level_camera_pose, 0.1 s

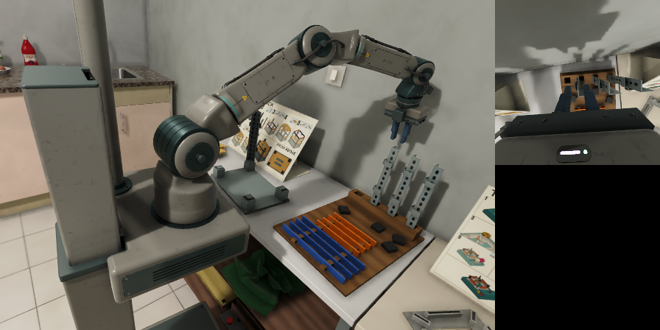R 546 292 858, 21 97 15, 57 0 -82, 24. Base. Camera 604, 5 47 88, 99 -11 0
R636573464521597515557500418024 B500500500

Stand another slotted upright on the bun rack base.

R636574464
